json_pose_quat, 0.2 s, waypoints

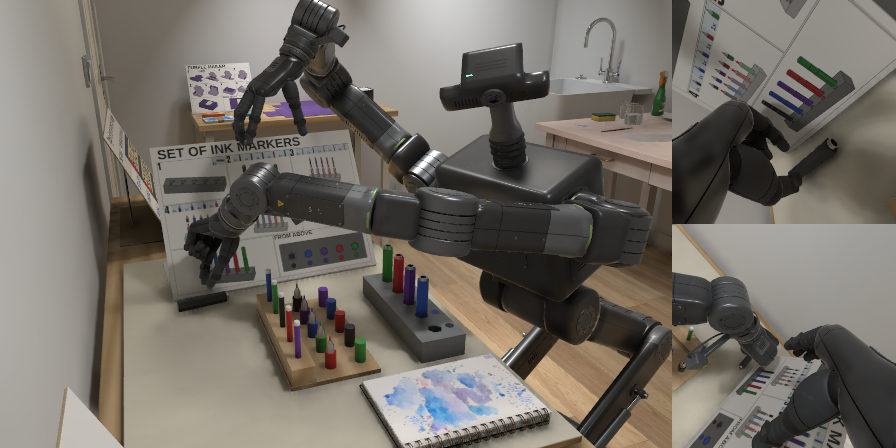R 499 -226 314, 0 0 -100, 100 0 0, 96, tips 15 -12 123, 21 106 124, 4 106 125, -13 107 122, -28 104 102. L 653 -231 71, 41 -5 -91, 11 99 0, 15, tips 15 -26 125, 15 -68 126, 6 -44 74, -10 -40 66, -22 -39 60. Base. Camera 1026 709 536, -54 -77 -35, -81 58 -2
{"right": {"position": [0.499, -0.226, 0.314], "rotation": [0.000, -0.707, -0.707, 0.000], "gripper": 0.096, "thumb": [0.015, -0.012, 0.123], "index": [0.021, 0.106, 0.124], "middle": [0.004, 0.106, 0.125], "ring": [-0.013, 0.107, 0.122], "little": [-0.028, 0.104, 0.102]}, "left": {"position": [0.653, -0.231, 0.071], "rotation": [0.212, 0.056, 0.976, -0.011], "gripper": 0.015, "thumb": [0.015, -0.026, 0.125], "index": [0.015, -0.068, 0.126], "middle": [0.006, -0.044, 0.074], "ring": [-0.010, -0.040, 0.066], "little": [-0.022, -0.039, 0.060]}, "base": [0.000, 0.000, 0.000]}

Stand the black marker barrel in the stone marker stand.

{"right": {"position": [0.499, -0.225, 0.315]}, "left": {"position": [0.655, -0.235, 0.052], "rotation": [0.245, 0.077, 0.966, -0.018], "middle": [0.006, -0.044, 0.073]}}
